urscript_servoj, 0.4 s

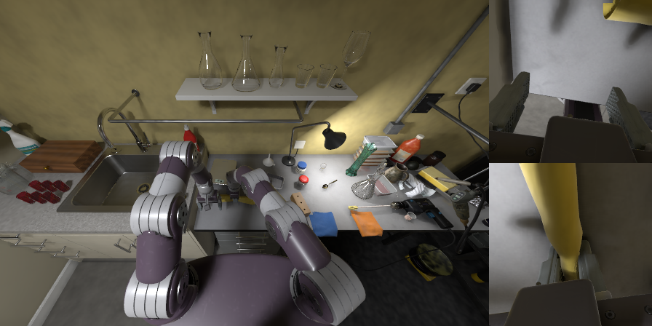R joints -28 88 -4 56 0 39 -62, 520 53 815, 0 0 -100, 100 -1 0, 21. L joints -1 49 24 92 1 21 1, 428 179 888, -10 -1 -100, 1 -100 0, 92. Torso joints 820. Base. Head 0 48. Camera 23 1 1694, 67 0 -75, 0 -100 0
servoj([-0.4861, 1.5428, -0.0677, 0.9848, -0.0044, 0.6793, -1.0753]) # right
rq_move(198) # right
servoj([-0.0249, 0.8495, 0.4169, 1.6010, 0.0188, 0.3714, 0.0140]) # left
rq_move(6) # left
set_torso([0.820])
set_base([0.000, 0.000, 0.0000])
set_head([-0.0022, 0.8381])

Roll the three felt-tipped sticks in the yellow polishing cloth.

servoj([-0.4849, 1.5683, -0.0817, 0.9443, -0.0021, 0.7119, -1.0592]) # right
rq_move(203) # right
